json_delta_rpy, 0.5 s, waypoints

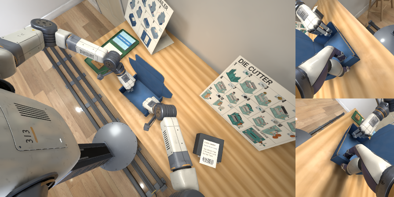R 426 -82 42, 1 -6 -100, -8 99 -6, 5, tips 15 39 122, 23 59 124, 6 59 124, -10 43 56, -22 42 51. L 414 126 28, 0 16 -99, -3 99 16, 3, tips 16 -31 125, 22 -50 121, 7 -50 123, -10 -43 55, -22 -41 51. Base. Camera 345 -238 798, 15 28 -95, 77 -64 -7

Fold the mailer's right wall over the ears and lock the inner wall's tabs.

{"right": {"position": {"x": 2.5, "y": 2.0, "z": -5.9}, "rotation": {"roll": -1.7, "pitch": 0.0, "yaw": 1.0}, "grip": 0.01, "thumb": {"thumb_x": 2.8, "thumb_y": 10.7, "thumb_z": -3.1}, "index": {"index_x": -1.2, "index_y": -9.8, "index_z": -3.6}, "middle": {"middle_x": -0.7, "middle_y": -8.1, "middle_z": -4.5}, "ring": {"ring_x": -0.5, "ring_y": -0.6, "ring_z": 0.4}, "little": {"little_x": 0.2, "little_y": 0.0, "little_z": -0.4}}, "left": {"position": {"x": -3.3, "y": 3.7, "z": -14.3}, "rotation": {"roll": -0.1, "pitch": 1.1, "yaw": 0.1}, "grip": 0.00, "thumb": {"thumb_x": 3.0, "thumb_y": -37.3, "thumb_z": -17.2}, "index": {"index_x": -1.1, "index_y": 5.6, "index_z": -2.6}, "middle": {"middle_x": -2.4, "middle_y": 11.3, "middle_z": -6.4}, "ring": {"ring_x": -0.2, "ring_y": 0.5, "ring_z": 1.8}, "little": {"little_x": 0.6, "little_y": 0.0, "little_z": 0.1}}, "base": {"forward": 0.1, "left": 0.0, "turn_left": 0.0}}
